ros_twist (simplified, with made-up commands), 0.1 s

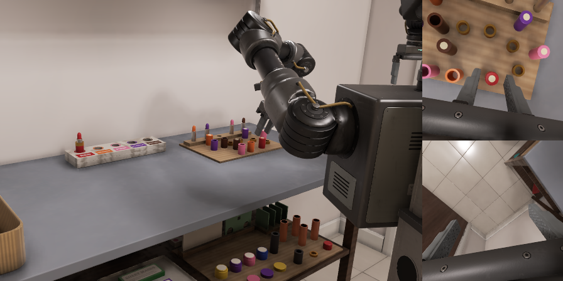R 572 -312 263, 0 0 -100, 0 100 0, 110. L 631 176 70, 35 21 -91, 52 -85 0, 38. Base. Camera -761 623 460, 94 -18 -29, -17 -98 5

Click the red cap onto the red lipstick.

right_twist: {linear: {x: 0.000, y: 0.000, z: 0.000}, angular: {x: 0.00, y: 0.00, z: 0.00}}
right_gripper: {position: 0.110}
left_twist: {linear: {x: 0.006, y: -0.001, z: -0.052}, angular: {x: 0.00, y: 0.00, z: 0.00}}
left_gripper: {position: 0.038}
cmd_vel: {linear: {x: 0.000, y: 0.000}, angular: {z: 0.00}}
